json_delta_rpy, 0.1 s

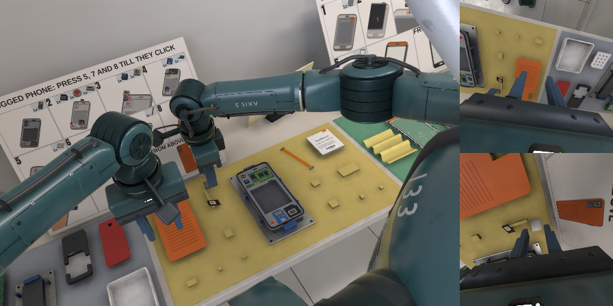R 541 86 852, 0 0 -100, 99 -16 0, 31. L 410 223 932, 0 0 -100, 9 100 0, 39. Base. Camera 39 223 1422, 66 -26 -70, -47 -87 -13

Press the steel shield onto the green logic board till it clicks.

{"right": {"position": {"x": -0.1, "y": -0.2, "z": -1.9}}}
